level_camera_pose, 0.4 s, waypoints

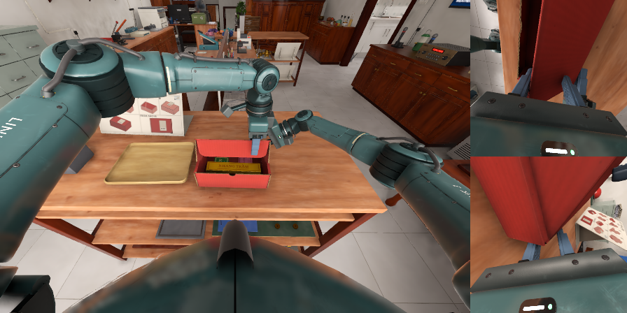R 77 426 487, -85 53 -2, -53 -85 -1, 31. L 61 334 383, 0 100 4, 3 -4 100, 56. Base. Head 0 46. Camera 480, 0 71 70, 100 0 0
R519606372415553498447415499031 L515584346500600504503496600056 B500500500 E500500

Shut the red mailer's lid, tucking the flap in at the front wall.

R519606372415553497447415498031 L515587343500598519503481598055 E500496
